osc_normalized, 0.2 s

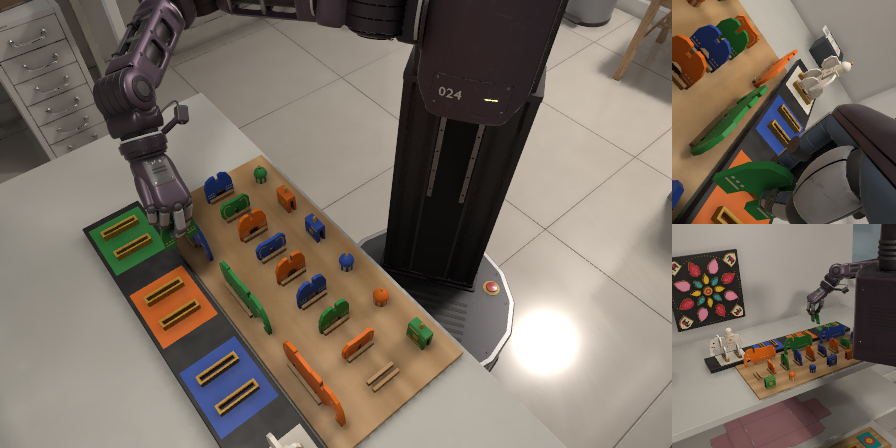R 405 -383 921, 20 -9 -98, 55 83 4, 2, tips 13 30 104, 20 44 106, 5 45 105, -9 35 47, -18 35 43. Base. Camera 791 -8 1536, -59 -19 -79, -29 96 -1

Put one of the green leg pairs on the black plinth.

[-0.072, -0.292, -0.003, 0.005, 0.006, -0.007, 1.00, 0.000, 0.000, 0.000, 0.000, 0.000, 0.000, 0.000, 0.000, 0.000, 0.000, 0.000, 0.000, 0.000, 0.000, 0.000, 0.000, 0.000, 0.000]
